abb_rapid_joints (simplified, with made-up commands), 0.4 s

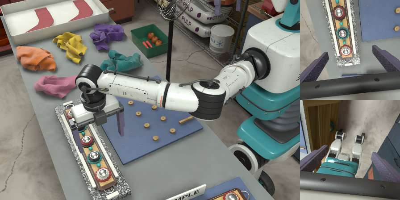R joints 118 22 -96 74 -47 106 -122, 425 -85 280, -29 12 -95, -2 -99 -12, 128. L joints 50 122 -59 75 110 -92 -46, 154 725 180, 0 0 -100, -8 -100 0, 128. Torso joints 353. Base. Camera -399 908 923, 59 -40 -71, -56 -83 0
T_ROB_R: MoveAbsJ [118.4,22.0,-96.0,74.0,-47.3,105.7,-122.5], v10, fine, tool0;
T_ROB_R: g_MoveTo 128.0;
T_ROB_L: MoveAbsJ [50.5,122.2,-58.6,75.0,110.0,-91.7,-46.0], v10, fine, tool0;
T_ROB_L: g_MoveTo 127.9;
Set_torso [353.3];
Set_base [0.0,0.0,0.0];

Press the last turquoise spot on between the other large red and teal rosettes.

Stop;
